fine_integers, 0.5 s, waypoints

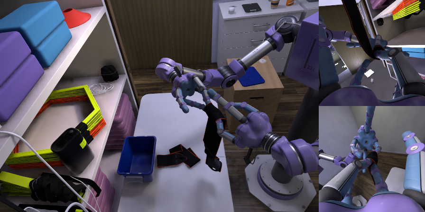R 687 -133 552, 0 99 -14, 49 -12 -86, 0, tips 0 -11 182, 116 0 177, 0 7 182, -116 0 177. L 667 -66 554, 0 -99 -14, 91 6 -40, 24, tips 0 22 179, 146 0 157, 0 -22 179, -146 0 158. Camera 1078 303 1140, -30 -66 -69, -83 54 -15
68709,-13278,55197,-16690,-4360,-3842,0,0,-1124,18216,11554,-1,17694,-30,681,18228,-11558,-1,17690,66730,-6607,55429,10574,16339,-14161,2401,0,2157,17861,14609,0,15746,6,-2205,17897,-14601,-1,15752

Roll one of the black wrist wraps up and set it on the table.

68649,-13341,55219,-16691,-4359,-3839,81,0,387,17379,11514,-1,17711,19,-1074,17325,-11526,-1,17704,66723,-6608,55431,10572,16336,-14164,2387,0,2149,17890,14614,0,15740,6,-2143,17906,-14655,-1,15759
